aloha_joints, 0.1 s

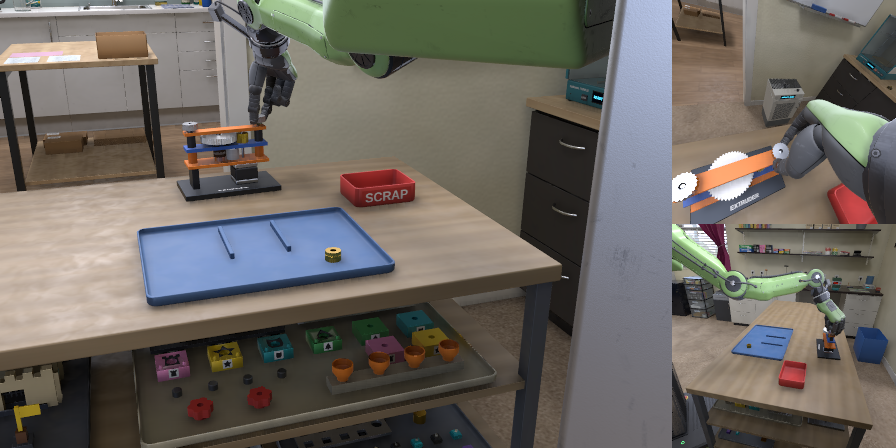R joints 44 30 53 -75 67, 641 -500 990, 21 16 -96, 21 -97 -11, 12, tips 14 28 124, 15 65 125, 7 43 71, -10 40 63. Torso joints 810. Base. Camera -136 445 1245, 51 -78 -36, -84 -54 -1
[0.769, 0.516, 0.930, -1.312, 1.165, 0.12, 0.014, 0.028, 0.124, 0.015, 0.065, 0.125, 0.007, 0.043, 0.071, -0.010, 0.040, 0.063, 0.810, 0.000, 0.000, 0.000]

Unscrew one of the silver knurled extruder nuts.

[0.875, 0.501, 0.772, -1.272, 0.737, 0.00, 0.016, 0.038, 0.121, 0.017, 0.057, 0.123, 0.007, 0.043, 0.069, -0.010, 0.040, 0.061, 0.810, 0.000, 0.000, 0.001]
